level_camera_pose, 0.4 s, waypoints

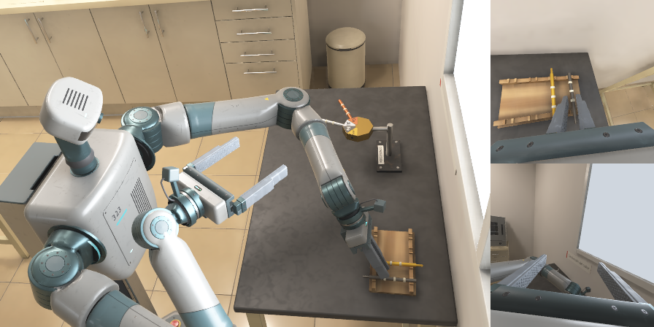R -88 727 789, 72 7 69, 69 1 -72, 128. L 185 1203 817, 39 86 -32, -20 -26 -95, 20. Camera 1257, -10 68 73, 99 15 0
R478682447572507569569501428128 L546801454539586468480474405020

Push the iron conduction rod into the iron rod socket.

L549806452540586468480474406020
